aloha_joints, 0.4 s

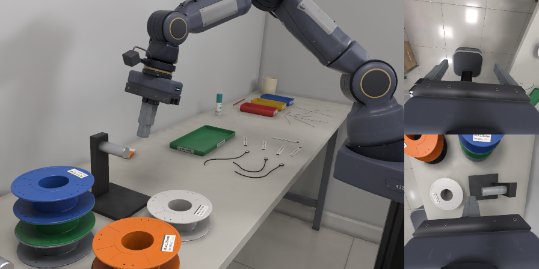R joints 65 33 40 75 -38 56 -23, 466 -585 190, 24 -7 -97, 0 -100 8, 0. L joints -39 36 -3 79 -15 77 42, 445 -27 305, 0 0 -100, 0 -100 0, 110. Torso joints 509. Camera 1078 -116 452, -83 -45 -32, -49 87 7
[-0.677, 0.634, -0.044, 1.385, -0.260, 1.345, 0.726, 1.00, 1.143, 0.576, 0.691, 1.305, -0.664, 0.981, -0.406, 0.00, 0.509]

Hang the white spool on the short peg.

[-0.678, 0.635, -0.044, 1.384, -0.260, 1.345, 0.726, 1.00, 0.849, 0.464, 0.477, 1.644, -1.012, 0.824, 0.115, 0.15, 0.509]
